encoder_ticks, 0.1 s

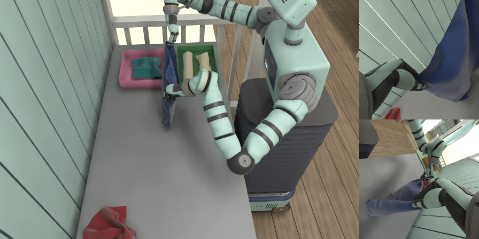R joints 89 48 -37 88 138 -108 -6, 510 -82 374, 23 -1 -97, -14 99 -4, 0, tips 12 34 106, 17 42 105, 2 42 106. L joints 57 52 -24 124 82 -105 87, 514 144 273, 18 -20 -96, -96 16 -22, 0, tips 11 -33 105, 16 -41 105, 3 -40 106. Torso joints 239. Base. Camera 483 920 1067, 0 -65 -76, -100 2 -2
3065,2598,1624,3046,3621,816,1984,0,12,34,106,17,42,105,2,42,106,2698,2640,1776,3458,2980,849,3041,0,11,-33,105,16,-41,105,3,-40,106,239,0,0,2048

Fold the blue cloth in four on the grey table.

3037,2610,1631,3080,3606,830,1980,0,14,51,100,16,32,101,3,37,103,2753,2660,1742,3477,3008,771,3079,0,14,-49,100,17,-31,100,4,-35,103,238,0,0,2048
